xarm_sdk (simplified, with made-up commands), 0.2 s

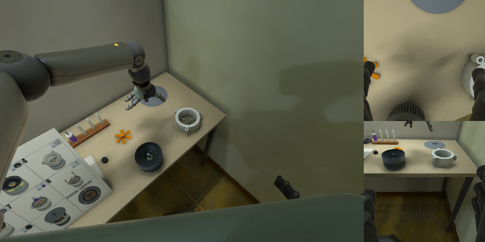R 181 -279 226, 80 55 -23, 58 -81 10, 126, tips 0 -75 145, 23 74 147, 0 74 147, -23 74 147. L 675 94 172, 25 3 -97, 10 -99 0, 126, tips 0 75 145, 23 -101 131, 0 -73 147, -23 -101 131. Base. Camera 127 -10 774, 57 -6 -82, -11 -99 0
right.set_servo_cartesian([180.5, -279.4, 226.4, 156.1, -75.3, 59.1])
right.set_gripper_position(850)
right.move_thumb(0.0, -75.3, 145.1)
right.move_index(23.0, 73.6, 146.7)
right.move_middle(0.0, 73.6, 146.7)
right.move_ring(-23.0, 73.6, 146.7)
left.set_servo_cartesian([675.2, 94.0, 172.2, -179.9, -14.8, 5.9])
left.set_gripper_position(850)
left.move_thumb(0.0, 74.9, 145.3)
left.move_index(23.0, -100.5, 131.1)
left.move_middle(0.0, -73.3, 146.6)
left.move_ring(-23.0, -100.5, 131.1)
base.move(0.0, 0.0, 0.0)

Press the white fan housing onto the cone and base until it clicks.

right.set_servo_cartesian([179.7, -279.1, 226.7, 155.8, -75.2, 59.4])
left.set_servo_cartesian([674.5, 95.1, 172.6, -179.9, -14.9, 6.0])
left.set_gripper_position(846)
left.move_thumb(0.0, 74.7, 145.3)
left.move_index(23.0, -103.3, 128.3)
left.move_middle(0.0, -72.5, 146.3)
left.move_ring(-23.0, -103.3, 128.3)
base.move(-17.0, -49.3, -3.8)
